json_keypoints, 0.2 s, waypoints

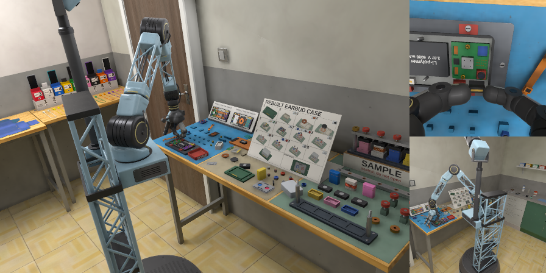R 427 483 37, 1 -3 -100, -23 97 -3, 14, tips 0 -21 158, 30 117 164, 0 17 160, -30 116 165. Camera -138 -1312 851, 34 85 -41, 90 -42 -12
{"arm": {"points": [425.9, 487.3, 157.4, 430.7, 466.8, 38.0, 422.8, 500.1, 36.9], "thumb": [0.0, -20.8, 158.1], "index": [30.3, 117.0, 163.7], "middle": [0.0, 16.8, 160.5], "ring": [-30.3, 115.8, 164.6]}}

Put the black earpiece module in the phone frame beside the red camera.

{"arm": {"points": [427.0, 488.3, 148.9, 427.8, 473.0, 29.4, 423.1, 492.4, 28.6], "thumb": [0.0, -18.8, 157.3], "index": [30.3, 119.6, 160.6], "middle": [0.0, 14.7, 158.9], "ring": [-30.3, 119.2, 161.7]}}
